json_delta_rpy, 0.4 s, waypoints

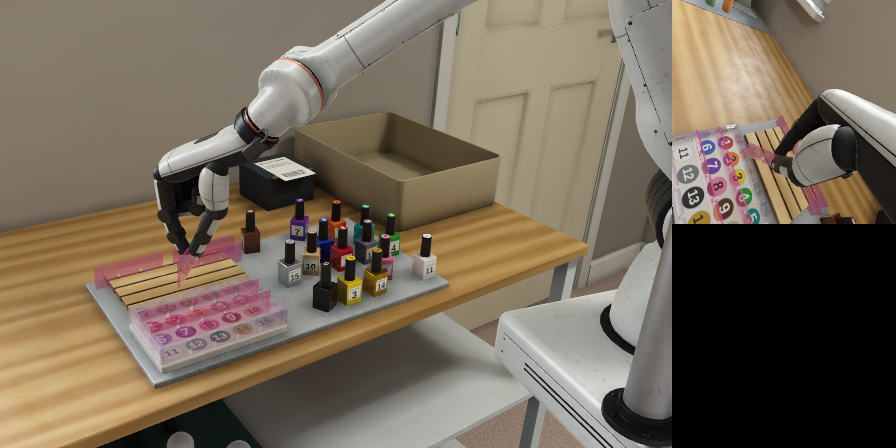R 438 555 119, 5 7 -100, 59 80 8, 0, tips 22 58 176, 24 77 178, 9 63 89, -14 60 80, -31 60 72. Camera -487 717 593, 83 -35 -43, -37 -93 4

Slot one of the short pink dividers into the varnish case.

{"arm": {"position": {"x": -15.7, "y": -14.6, "z": 0.6}, "rotation": {"roll": 0.0, "pitch": 0.6, "yaw": 10.4}, "thumb": {"thumb_x": 1.6, "thumb_y": 15.5, "thumb_z": -5.7}, "index": {"index_x": 2.0, "index_y": -15.0, "index_z": -5.9}, "middle": {"middle_x": 0.0, "middle_y": -0.2, "middle_z": 0.5}, "ring": {"ring_x": -0.2, "ring_y": 0.4, "ring_z": -0.1}, "little": {"little_x": 0.7, "little_y": -0.4, "little_z": 0.3}}}
